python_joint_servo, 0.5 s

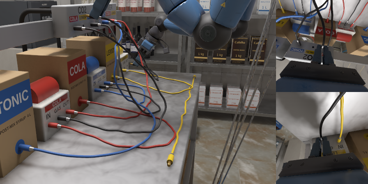R joints 19 3 93 11 -66 -20, 553 -337 65, 53 0 -85, 0 100 0, 12. L joints -11 16 126 -5 -111 7, 550 144 317, 52 -2 -85, 1 100 -2, 12. Torso joints 753. Base. Camera 209 966 364, 24 -92 -31, -97 -25 0
right.servo_j([0.327, 0.050, 1.628, 0.184, -1.150, -0.357])
right.gripper.move(0.012)
left.servo_j([-0.187, 0.284, 2.197, -0.084, -1.938, 0.130])
left.gripper.move(0.012)
torso.move(0.753)
base.move(0.000, 0.000, 0.000)

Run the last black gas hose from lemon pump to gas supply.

right.servo_j([0.249, 0.169, 1.480, 0.111, -1.228, -0.260])
right.gripper.move(0.000)
left.servo_j([-0.186, 0.284, 2.196, -0.084, -1.938, 0.130])
left.gripper.move(0.000)
base.move(0.000, 0.000, -0.001)
